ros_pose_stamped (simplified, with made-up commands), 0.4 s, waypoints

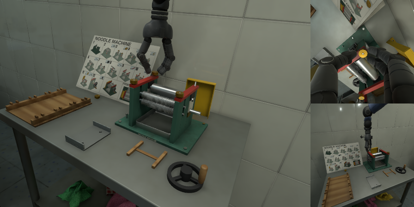R 799 -477 1004, 0 0 -100, 33 -94 0, 29, tips 0 -27 177, 15 25 178, -15 25 178. Camera 60 -483 1193, 91 -1 -42, 3 -100 8
pose: {position: {x: 0.7990, y: -0.4770, z: 1.0038}, orientation: {x: -0.986, y: -0.166, z: 0.000, w: 0.000}}
gripper: {position: 0.0290}
thumb: {thumb_x: 0.0000, thumb_y: -0.0265, thumb_z: 0.1769}
index: {index_x: 0.0152, index_y: 0.0252, index_z: 0.1780}
middle: {middle_x: -0.0152, middle_y: 0.0248, middle_z: 0.1779}

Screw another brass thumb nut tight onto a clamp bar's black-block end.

pose: {position: {x: 0.8004, y: -0.4753, z: 1.0033}, orientation: {x: -0.986, y: -0.166, z: 0.001, w: 0.000}}
gripper: {position: 0.0288}
thumb: {thumb_x: 0.0000, thumb_y: -0.0267, thumb_z: 0.1769}
index: {index_x: 0.0152, index_y: 0.0250, index_z: 0.1778}
middle: {middle_x: -0.0152, middle_y: 0.0249, middle_z: 0.1779}
